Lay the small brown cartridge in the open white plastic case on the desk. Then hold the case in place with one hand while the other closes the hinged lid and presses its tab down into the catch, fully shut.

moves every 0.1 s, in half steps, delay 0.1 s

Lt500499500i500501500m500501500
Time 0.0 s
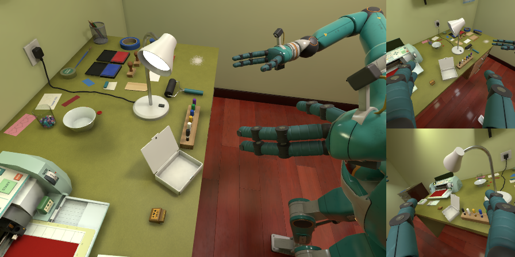C547 R548599416410506456461537585126t500425646i512574647m488574647e666585477 L538567317443549566578507562126t500575645i512426647m488426647e558594231

L496508502498498500500t500491500i500509500m500509500
L488522501498494498500t500488500i500512500m500512500
L478542502496490496500t500489500i500511500m500511500
L470562503495484493500t500492500i500511500m500511500
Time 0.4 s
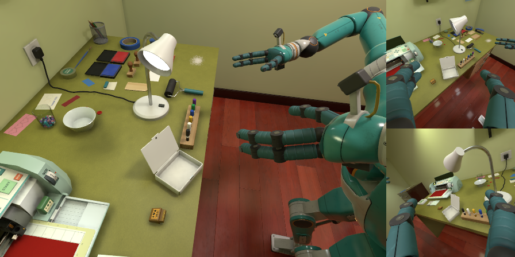C547 R548599416410506456461537585126t500425646i512574647m488574647e666585477 L536570317441550563576507565112t500565646i512436647m488436647e559595230

L461578504491480491500t500493500i500511500m500511500
L455588506491478489500t500494500i500511500m500511500
L453592506491478489500t500494500i500511500m500511500
L453594504489476491500t500494500i500511500m500511500e492536515
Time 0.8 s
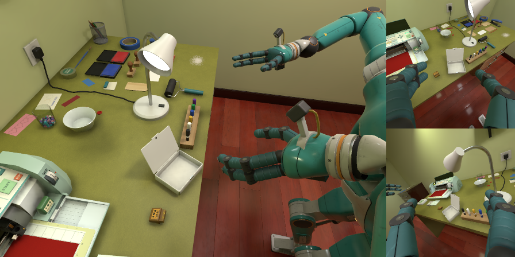C547 R548600416410506456461537585126t500425646i512574647m488574647e666585477 L525591318436560549564506576089t500556646i512450647m488450647e559602231

L451592503489476491500t500493500i500510500m500510500
L451592505491476491500t500492500i500504500m500504500
L453592506491476491500t500491500i500503500m500503500
L453592506491478489500t500495500i500500499m500500499
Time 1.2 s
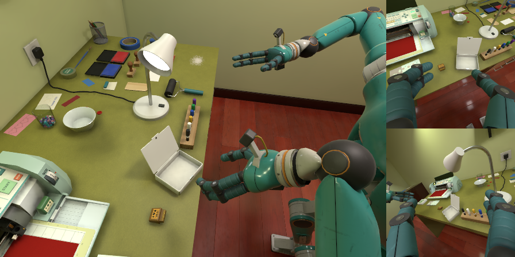C547 R548599416410506456461537585126t500425646i512574647m488574647e666585477 L515609319434567534552508585073t500549646i512458647m488458647e557608234

L451592505491478489500t500495499i500508499m500508499
L451594505489476491500t500499500i500501500m500501500
L453592506491478491500t500496499i500504500m500504500
L453586506493480493500t500498500i500498500m500498500
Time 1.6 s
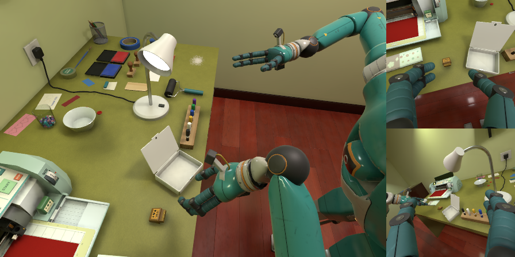C547 R548600416410506456461537585126t500425646i512574647m488574647e666585477 L505630320435574517537511592064t500543646i512462646m488462646e555616241

L455582504494484495500i500498500m500498500
L459572504496492496500
L467558505498496498500
L478538504
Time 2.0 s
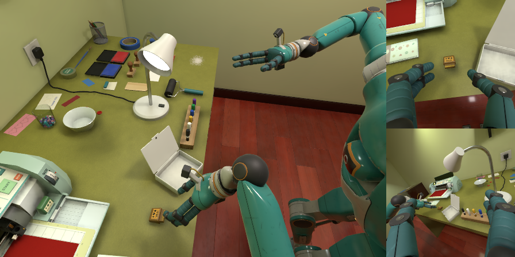C547 R548600416410506456461537585126t500425646i512574647m488574647e666585477 L495647321437577508528513595064t500541645i512460646m488460646e554622247

L486522503
L494508499
hold
hold
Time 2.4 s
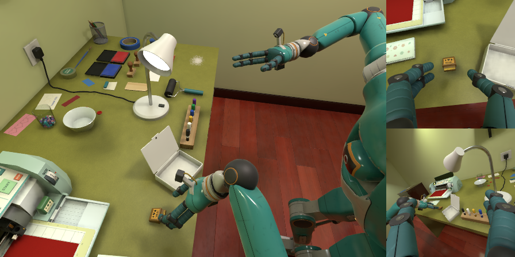C547 R548599416410506456461537585126t500425646i512574647m488574647e666585477 L492652321437577508528513595064t500541645i512460646m488460646e555624248

L500502500
L492510501e502510504
L482518500e503512508
L472528497
L464536497
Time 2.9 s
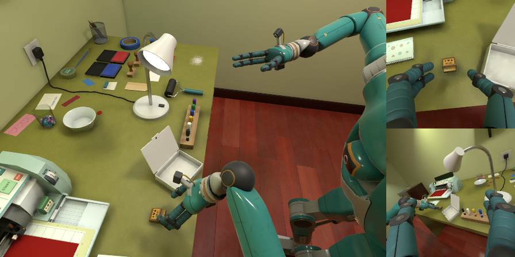C547 R548599416410506456461537585126t500425646i512574647m488574647e666585477 L490654321437577508528513595064t500541645i512460646m488460646e555626249

L468540499
L476532502
L482526502
L486520501
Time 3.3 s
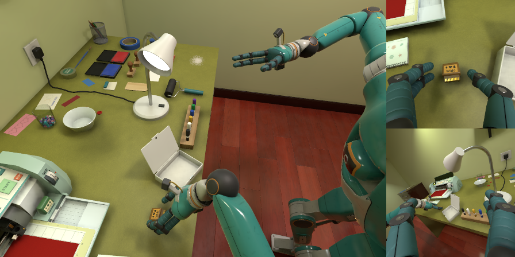C547 R548599416410506456461537585126t500425646i512574647m488574647e666585477 L483662321437577508528513595064t500541645i512460646m488460646e555628251

L492512501
hold
L500500500500498500500
hold
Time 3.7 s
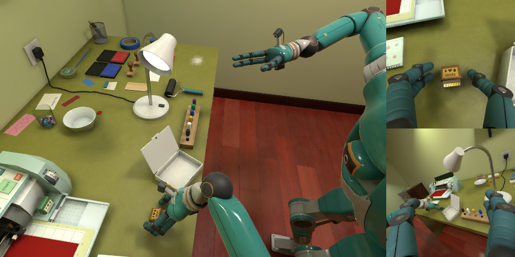C547 R548600416410506456461537585126t500425646i512574647m488574647e666585477 L482664321437577508528513595064t500541645i512460646m488460646e556629252

hold
Lt500496500i500504500m500504500
Lt500488500i500512500m500512500
Lt500488500i500512500m500512500
Lt500488500i500512500m500512500
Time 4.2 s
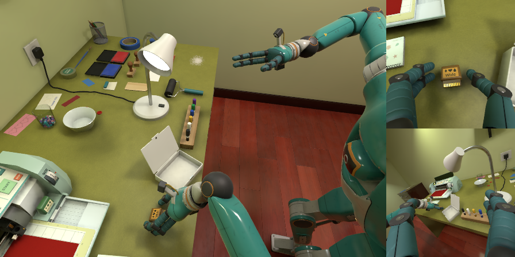C547 R548599416410506456461537585126t500425646i512574647m488574647e666585477 L482664321437577507527513595051t500535646i512466647m488466647e555629252

Lt500496499i500503499m500503499
Lt500486496i500511498m500511498
Lt500477492i500518495m500518495
Lt500476491i500519495m500520494
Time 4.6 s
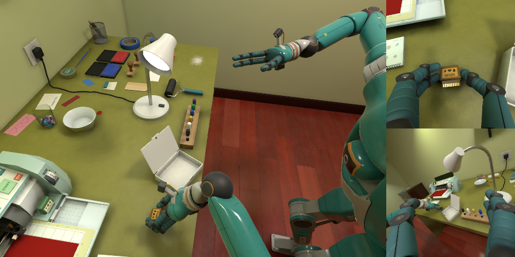C547 R548599416410506456461537585126t500425646i512574647m488574647e666585477 L482664321437577507527513595035t500526645i512474646m488473646e555629252

Lt500482494i500511497
Lt500487496i500502500m500520495
L500498500t500493498i500495502m500516496
L502484504t500497500i500492503m500513498
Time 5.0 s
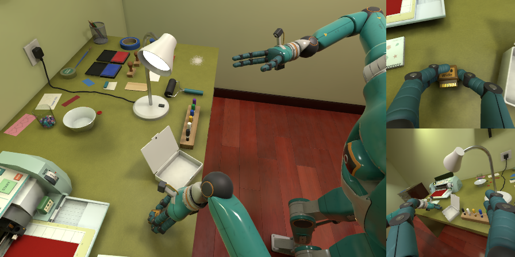C547 R548599416410506456461537585126t500425646i512574647m488574647e666585477 L482664321437577507527513595022t500520644i512491642m488471647e555629252

L503466508t500499500i500492503m500511498
L506450519500504500500t500499500i500493502m500510498
L511444531500508500500t500499500i500495502m500508499
L521458554500516500500t500499500i500496501m500506499
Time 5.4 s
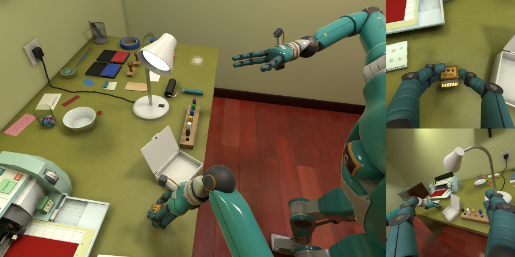C547 R548599416410506456461537585126t500425646i512574647m488574647e666585477 L482658323437577508528513595029t500524645i512482645m488472647e554626253

L529480575500526502500i500497501
L534496586502532502500t500499499i500497500m500505499
L536502588502534502500m500504499
L532504583502532502500
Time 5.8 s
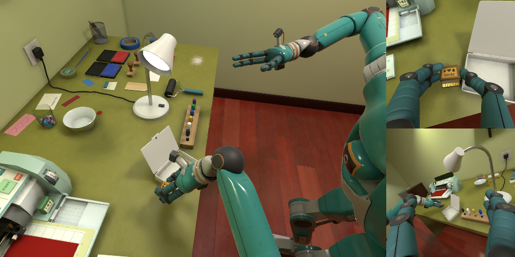C547 R548599416410506456461537585126t500425646i512574647m488574647e666585477 L489652341439576521547513587033t500526646i512478646m488473647e550625261

L529504573500528502500t500496499i500501500m500505499
L523504554500520500500t500493498i500503499m500507498e497510528
L515502536502514500500t500490498i500505499m500510498
L506502519
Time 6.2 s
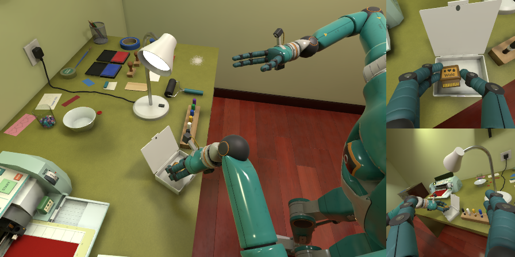C547 R548600416410506456461537585126t500425646i512574647m488574647e666585477 L495653354443576531561514578033t500526645i512478646m488474647e549626266

L501500506t500493499m500509498
Lt500495499i500499500m500508498
Lt500497499m500507498
L500502498t500499500i500496501m500506499
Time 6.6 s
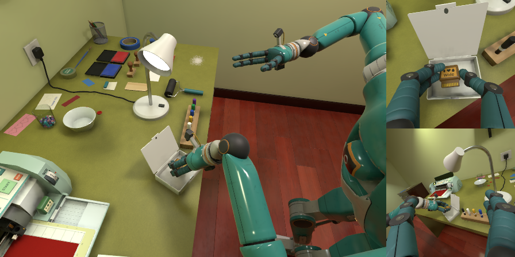C547 R548600416410506456461537585126t500425646i512574647m488574647e666585477 L496653357444575534564514576030t500524646i512482645m488473647e549626267

L502514500m500505499
L502526502500502500500i500497501
L502536502t500498499m500504499
L500540500
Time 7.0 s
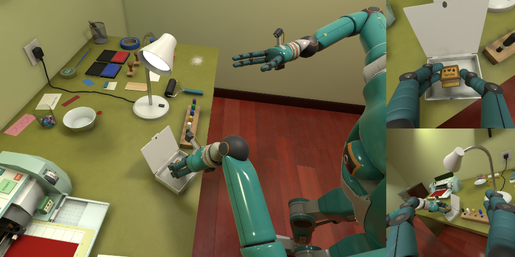C547 R548599416410506456461537585126t500425646i512574647m488574647e666585477 L496656357444575534564514576033t500526646i512478646m488473647e550628267

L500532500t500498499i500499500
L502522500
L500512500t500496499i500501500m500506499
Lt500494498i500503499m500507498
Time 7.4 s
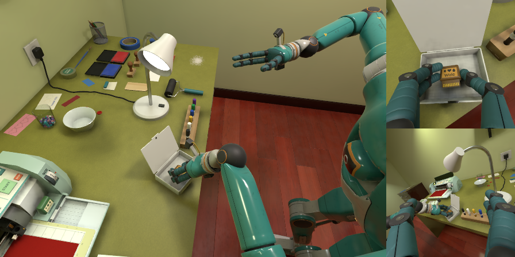C547 R548599416410506456461537585126t500425646i512574647m488574647e666585477 L496663357444575534564514575034t500526646i512477646m488474647e552631267

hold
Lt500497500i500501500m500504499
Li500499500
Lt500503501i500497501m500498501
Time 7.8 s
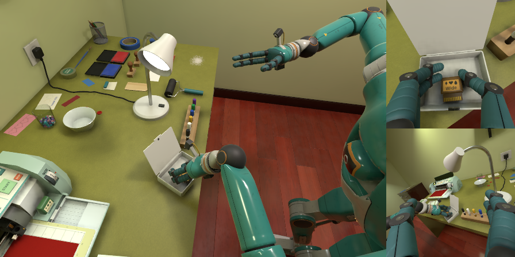C547 R548600416410506456461537585126t500425646i512574647m488574647e666585477 L496663357444575534564514575026t500522644i512479646m488478646e552631267

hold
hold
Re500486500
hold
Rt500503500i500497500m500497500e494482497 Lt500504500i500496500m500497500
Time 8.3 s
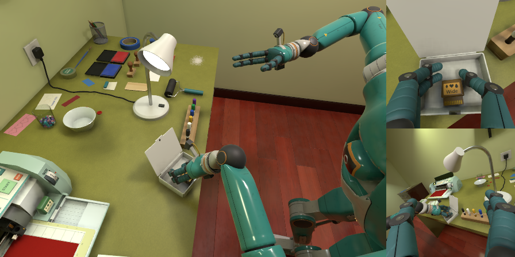C547 R548599416410506456461537585126t500425646i512574647m488574647e666584477 L496663357444575534564514575031t500525645i512477646m488476647e552631267

R492506499504498500500t500512500i500489500m500489500 Lt500512500i500488500m500488500
R484516498508494501500i500488500m500488500 Lt500520500i500480500m500480500
R476526498514490503500t500510499i500489499m500489499 Lt500525500i500475500m500475500
R468534497520488504500t500507499i500490499m500490499 Lt500525500i500472500m500473500
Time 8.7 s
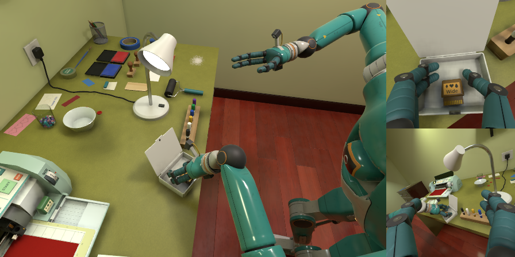C547 R546601416411507455459534585112t500435646i512564647m488564647e663583477 L496663357444575534564514575051t500535646i512467647m488467647e552631267

R462538496522486504500t500506500i500489500m500489500 L502494500t500528500i500476500m500473500
R462538496524484504500t500506500i500488500m500488500 L504488498502500502500t500525500i500476500m500478500
R458540494526484505500t500506500i500487500m500487500 L507482495504502504500m500476498
R453544489528484503500t500507500i500488500m500488500 L509470493508502505500t500522495i500491499m500470494
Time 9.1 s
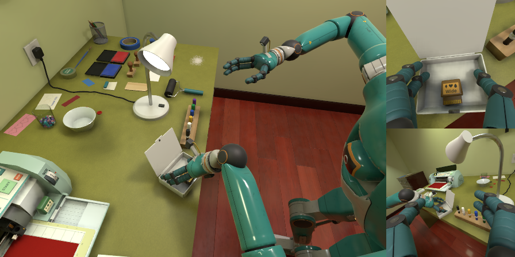C547 R538609415416512447449519584091t500443646i512551647m488551647e654592479 L496662357443575535564514575096t500556649i512435647m488451650e552631266

R451540483528484501500t500508500i500488500m500488500 L511464491509502507500t500525490m500461489
R456534480526486501500t500509500i500495500m500495500 L515468487511504509500t500526489m500456485
R462528478524490500500t500509500i500495500m500495500e436470498 L515472485511504511500t500528489m500452482e508500479
R468520479520494500500t500509500i500496500m500496500e444462497 L513480487509504509500t500529488m500449479e515508469
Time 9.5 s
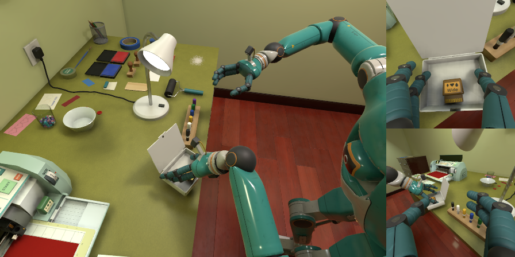C547 R528618411423522441440501580069t500452646i512538647m488538647e640596480 L499655355440569540565512575102t500558650i512426647m488452653e553630261

R477512484514496497500t500509500e456462496 L511492491509504507500t500530487m500446476e514510475
R481510486512496497500t500504500i500496500m500496500e462464494 L509498493507502507500t500532487m500443473e514510479
R483510486512496499500t500514498i500488498m500488498e465464493 L507500493506502505500t500532487m500440470e512510481
R483508488510498499500t500503500i500498500m500498500e471478493 L507498493506502505500t500534486m500437466e507504491
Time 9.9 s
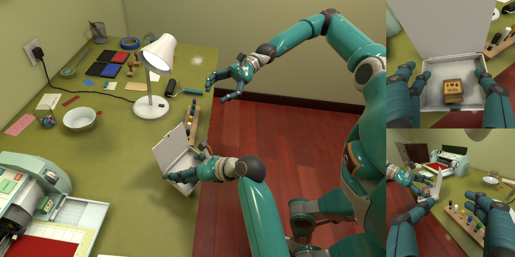C547 R522622407425531441436491576055t500462646i512534647m488534647e629589479 L501652353437563546566512574101t500557650i512426647m488452654e556632255

R483508488510498499500t500513498i500493499m500493499e474500495 L507500493506502505500t500533486m500436465e514510481
R474512475516496498500t500497501i500506501m500506501 L511500489509504509500t500534486e523516472
R460518458527494495500 L518502482515506513500
R447518447533496495500 L522504478519506516500t500536486
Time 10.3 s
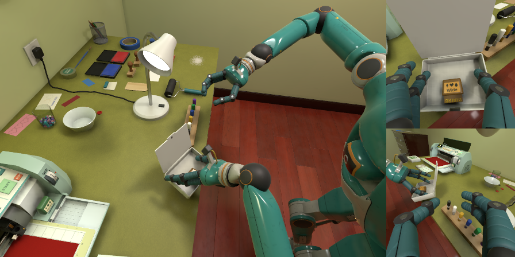C547 R518624403427537442434484574040t500471645i512528646m488528646e622589478 L503652351435557551567511573100t500556650i512426647m488451654e559635251

R444514440533496495500 L524500482519508516500t500537485e565558468
R446512438533496495500 L526502484519508516500e601606498
R448512439535498493500 L522506478519506516500t500538484e617612511
R444512436535498493500 L516512475519504516500e606580506
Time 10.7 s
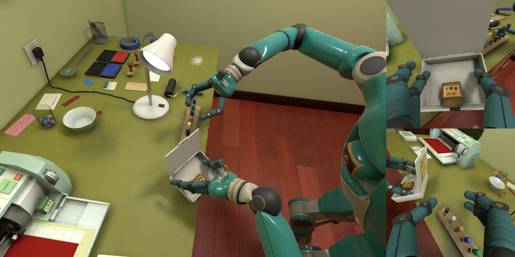C547 R506628391431553451430470565051t500465646i512534647m488534647e601603471 L508652348433541561570509571101t500556650i512426647m488450654e574649245

R440514434535498493500 L514518481518504518500t500539483e586552500
R440518440531498495500 L511524489515504515500e567534496
R437520450524498496500 L509528493513504511500t500540482e551522497
R435522462516498498500 L506522497511504509500t500540482e538514500
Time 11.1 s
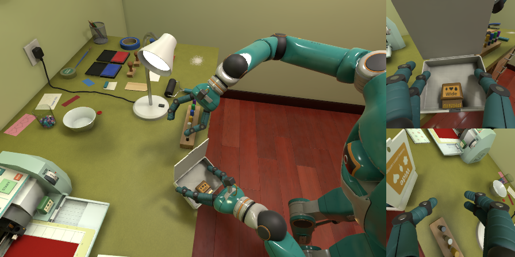C547 R493632377435567465428459555051t500465646i512534647m488534647e579605454 L511656343431525568572509569101t500557649i512426647m488450654e594662245

R438526476508500499500 L504518496508502505500t500540482e526510501
R445524487 L502512498504502502500t500540482e516508502
R458516494 Le508504503
R474510497 L502500500502500500500t500541482
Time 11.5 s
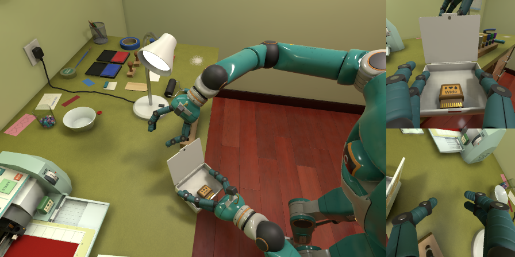C547 R480637371436571470426456551051t500465646i512534647m488534647e569606441 L512659343432518571573509568102t500557649i512426647m488449654e600664245

R490504499
L500500500t500541482
hold
hold
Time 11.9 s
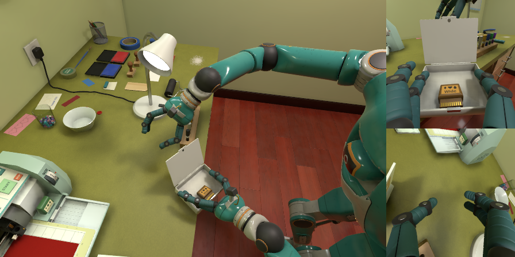C547 R476638370436571470427455551051t500465646i512534647m488534647e568606439 L513659343432517571573508568102t500556648i512426647m488448654e600664245

Lt500516499m500478493
Lt500521497i500496498m500474491
Lt500527492i500487493m500472489
Lt500537483i500478487m500455478
Lt500540479i500476484
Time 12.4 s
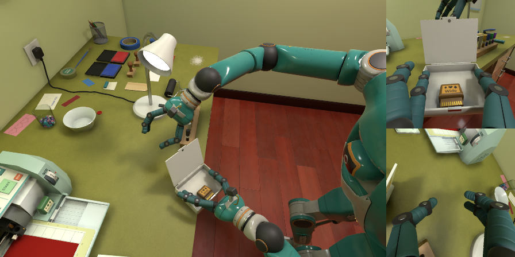C547 R476638370436570470427455551051t500465646i512534647m488534647e568606439 L512660343432517571573508568107t500560649i512419643m488452655e600664245

Lt500540479
Lt500539481
Lt500544476m500441472
Lt500549470m500434466
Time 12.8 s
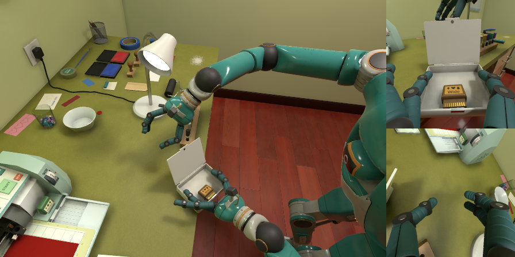C547 R476638370436570470427455551051t500465646i512534647m488534647e568606439 L512659343432517571573508568119t500563645i512399630m488455654e600664245

Lt500554463m500427458
Lt500557456m500420450
Lt500558452m500416445
hold
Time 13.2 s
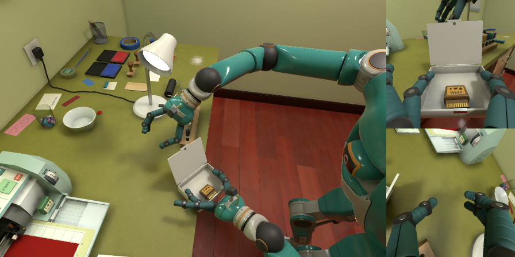C547 R476638370436570470427455551051t500465646i512534647m488534647e568606439 L512659343432518571573509568121t500568643i512399629m488460653e600664245

Lt500556452
Lt500553454m500410443
Lt500551456
Lt500550457m500408444
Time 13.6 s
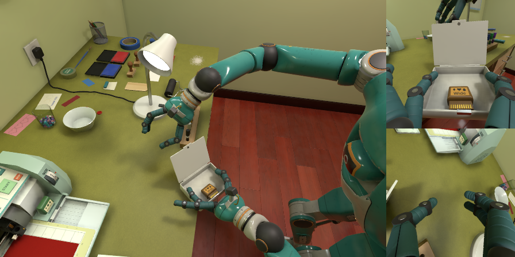C547 R476638370436570470427455551051t500465646i512534647m488534647e568606439 L512659343432518571573509568125t500575638i512399629m488467654e600664245

Lt500549458m500406443
Lt500544464m500413449
Lt500508493m500494493
Lt500503498m500506506
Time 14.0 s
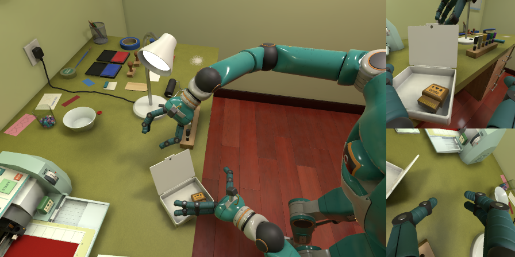C547 R476638370436570470427455551051t500465646i512534647m488534647e568606439 L513660343432518571573508568126t500601625i512399629m488388619e600664245

Lt500499500m500508508
R502500500 L502496498
R506496501500502500500 L504484496e506504503
R512490501500504498500 L505474486t500501499e508502497
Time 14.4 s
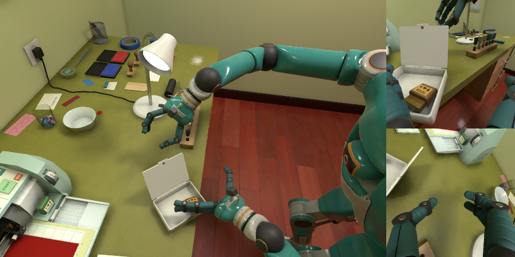C547 R476638370436570470427455551051t500465646i512534647m488534647e568606439 L513659343432517571573508568126t500601626i512399629m488398630e601664245

R518484504500506498500 L505472468500504500500e501486470
R524480504500506498500 L503474448500510500500
R530478503500508498500 L495488431500516500500t500501499m500496496
R532474503500510498500 L488498418500518500500
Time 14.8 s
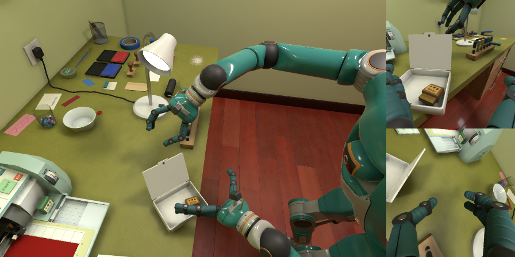C547 R480635371436571472428456554051t500465646i512534647m488534647e569605441 L514654336434517573575508566126t500601626i512399629m488400632e600660238

R530476505500510498500 L486500418500518500500
R528478505500508498500 L487502426500516500500
R524480502500506498500 L487506430500514500500
R522482502500506498500 L488510437500512500500
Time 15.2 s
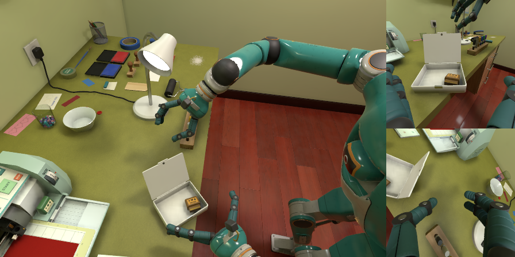C547 R487630372435572477432457559051t500465646i512534647m488534647e570602444 L512653319444518581583508555126t500601626i512399629m488400632e591630215

R516488504500506498500 L492514457
R512492501 L500520484500504500500
L502516500
R502498500 L500506502
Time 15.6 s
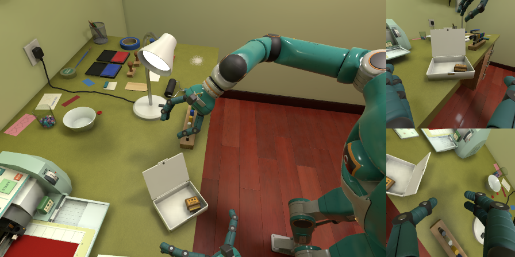C547 R491627373434573479434458562051t500465646i512534647m488534647e571601445 L510657310449517584586508550126t500601626i512399629m488400632e584611211

hold
hold
L495508508t500497503i500504502m500501499
L488516517t500489510i500513508m500511505
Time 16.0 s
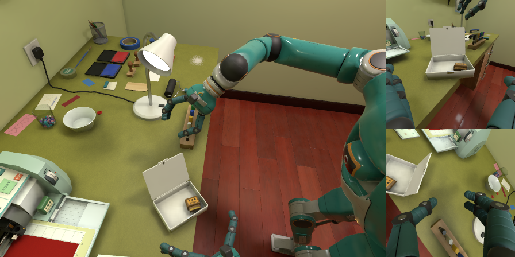C547 R491627373435573479434458561051t500465646i512534647m488534647e571600445 L510657310449517584586508550126t500601626i512399629m488400632e584612212

L484524525t500489510i500513508m500510505
L481526530t500489509i500512508
L481522530t500495504i500505503m500504502
L481514526t500495504i500504503m500505503
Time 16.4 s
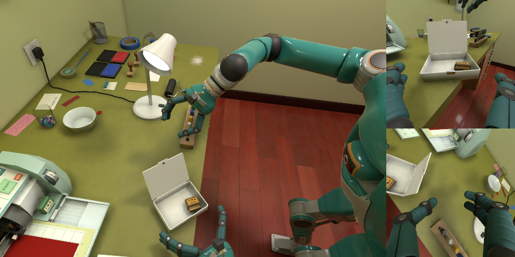C547 R491627373435573479434458561051t500465646i512534647m488534647e571600445 L506663316450517585586508550126t500589637i512413638m488411638e580618216

L484508523t500494503i500504502m500508504
L488506517t500497502i500502502m500503502
L495502512t500494503i500504502m500506503
Lt500502499i500499499m500499499
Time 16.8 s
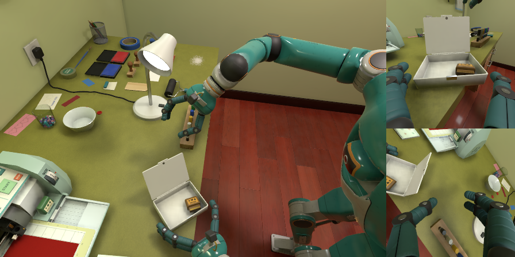C547 R491627373435573479433458561051t500465646i512534647m488534647e571600445 L503664321450517585586508550126t500584640i512416641m488417641e577622220

L500500500t500501500i500499500
Lm500497499
Lt500497502i500502502m500502502
Lt500488505i500512506m500510506
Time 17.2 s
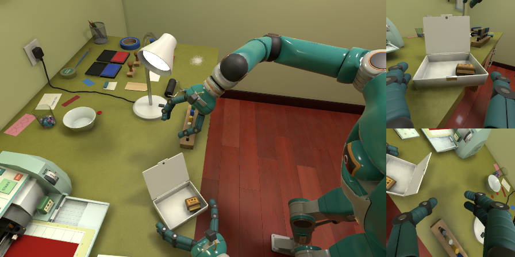C547 R491627373435573479433458561051t500465646i512534647m488534647e571600445 L503664321449517584586508550126t500584640i512416641m488416641e577622220

Lt500487505i500514506m500512506
Li500512504m500511504
Li500503502m500503502
Lt500505499i500505502m500506502
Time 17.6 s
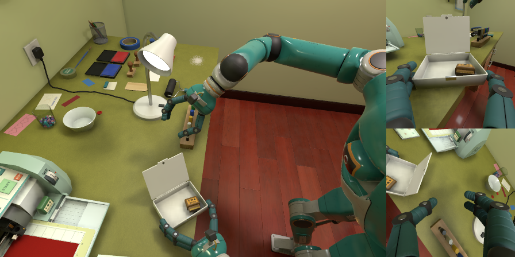C547 R491627373435573479433458561051t500465646i512534647m488534647e571600445 L503664321449517584586508550126t500573645i512429646m488426646e577622220

Lt500491503i500515504m500516505
Lt500476506i500526505m500528506
Lt500470506i500525503
Lt500473507i500517500m500526504
